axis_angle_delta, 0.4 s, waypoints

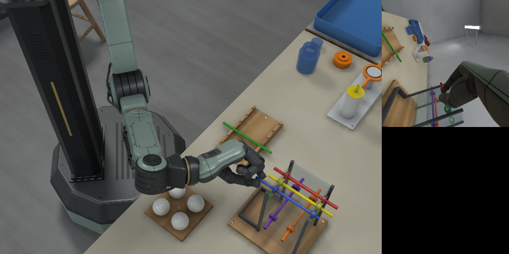R 417 -575 936, 74 -27 -62, 64 59 50, 0, tips 20 44 149, 22 65 151, 8 53 84, -13 49 75. Base. Camera 217 -1129 1903, 5 59 -80, 100 -9 -1

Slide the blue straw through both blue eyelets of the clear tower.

position: 1.3 -1.3 0.1; rotation: -0.65 0.43 -0.63 0.1; thumb: 0.0 0.4 -0.1; index: 0.0 -0.5 -0.1; middle: 0.0 0.0 0.0; ring: 0.0 0.0 0.0
base: 0.0 0.0 0.0
